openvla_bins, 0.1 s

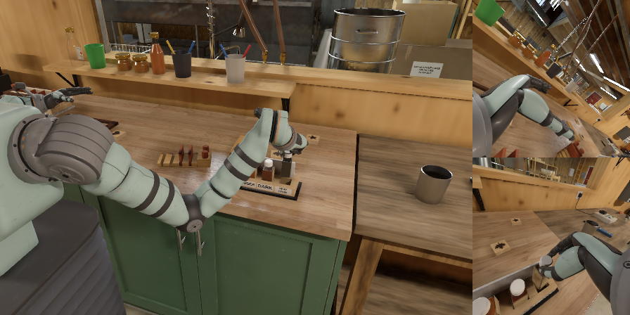R 147 -11 897, -14 47 87, 96 -14 23, 10, tips 13 24 104, 13 55 105, 5 37 53. L -528 -211 1075, 98 6 -19, -19 51 -84, 81, tips 13 10 103, 18 -89 104, 3 -89 105. Base. Camera 1494, 0 -86 -51

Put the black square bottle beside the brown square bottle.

128 129 129 128 131 129 0 128 128 128 128 128 128 128 128 128 128 128 128 128 128 128 255 128 128 128 128 128 128 128 128 128 128 128 128
